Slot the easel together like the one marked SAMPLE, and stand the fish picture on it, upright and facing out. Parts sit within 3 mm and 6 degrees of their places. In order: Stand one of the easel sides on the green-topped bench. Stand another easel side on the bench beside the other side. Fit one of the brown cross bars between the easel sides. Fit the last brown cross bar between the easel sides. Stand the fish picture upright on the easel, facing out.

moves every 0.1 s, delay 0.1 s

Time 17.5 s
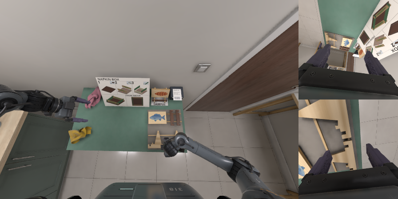C568 R532718241500600500501500400094e605637219 L417643291553585503499498600094e355572220 E500569

L545529504516528493500
L545526502516526493500
L544522500515524494500
L541519498514522495500
L538516497512520495500
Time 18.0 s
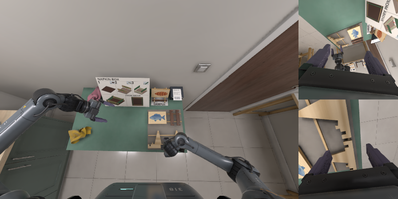C568 R532718241500600500501500400094e605637219 L442658292564577496546467583094e362592232 E500569

L534513497511517495500
L529510497510515496500
L523507497508512497500
L518505498506509497500
L512503498504505498500
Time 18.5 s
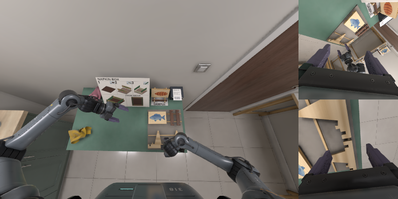C568 R532718241500600500501500400094e605637219 L460665290567573490565448556094e370603239 E500569

L506502499502502499500
hold
hold
R499505500500500500460
R498510500500500500460
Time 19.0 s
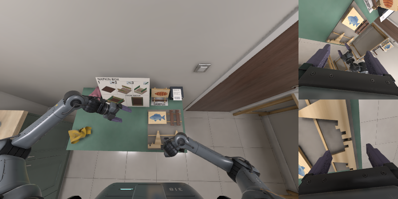C568 R532718241500600500501500400094e605637219 L463666290568572489566445550094e371605240 E500569

R497515500501500500460
R497519500
R499518500500500500461
R499515501
R499514499
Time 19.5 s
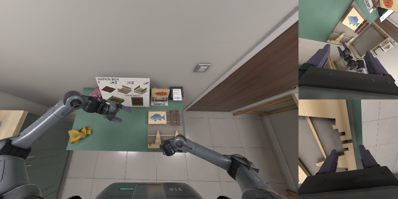C568 R531726242500600500501500400053e605637221 L463666290568572489566445550094e371605240 E500569

R500513500
R500510500
R500506500
R500503500
hold
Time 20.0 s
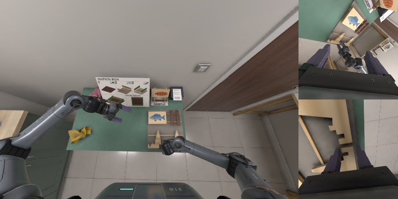C568 R530733241500600500501500400042e605637223 L463666290568572489566445550094e371605240 E500569

hold
R500500500500500500460
R501500500500500500460
R501500500500500500460
R500500500500500500460
hold
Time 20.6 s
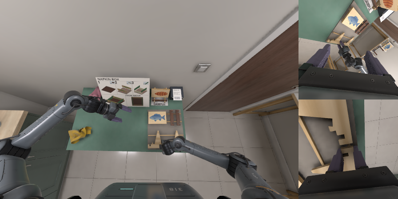C568 R531733241500600500501500400029e605637223 L463666290568572489566445550094e371605240 E500569

hold
R500499500 L501500500500501500460
R500494500 L505501499502503500460
R500488500 L510501497504505499460
R500482503502498501500 L517502495506509497500
R499479507503495503500 L523504494509512496460
